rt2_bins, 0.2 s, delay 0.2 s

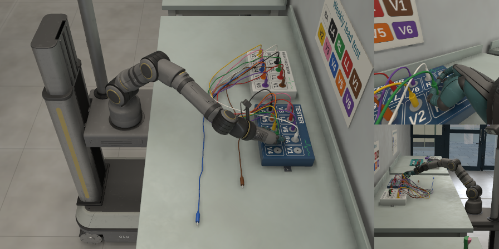R 620 -274 912, 56 56 -61, 72 -70 1, 3, tips 17 28 91, 16 49 92, 5 37 53. Base. Camera 332 -1189 1917, -1 69 -72, 100 1 -1

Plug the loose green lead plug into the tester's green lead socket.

0 128 128 136 128 128 128 243 128 131 128 128 126 128 128 128 128 128 128 128
